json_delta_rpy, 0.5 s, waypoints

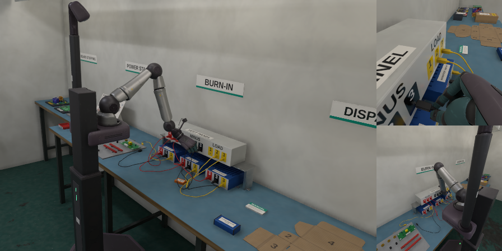R 533 -242 168, 58 1 -81, 2 -100 -1, 0, tips 15 38 126, 16 56 127, 6 44 74, -10 40 66, -21 39 60. Base. Camera -727 -1517 887, 65 70 -29, 74 -67 5

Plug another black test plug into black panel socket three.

{"arm": {"position": {"x": 8.5, "y": 2.9, "z": 1.4}, "thumb": {"thumb_x": 2.9, "thumb_y": 27.4, "thumb_z": -11.3}, "index": {"index_x": 5.2, "index_y": -28.3, "index_z": -12.2}, "middle": {"middle_x": 0.0, "middle_y": 0.1, "middle_z": -5.2}, "ring": {"ring_x": 0.0, "ring_y": 0.4, "ring_z": -5.1}, "little": {"little_x": 1.0, "little_y": 1.4, "little_z": -4.0}}, "base": {"forward": 0.1, "left": 0.0, "turn_left": 0.0}}
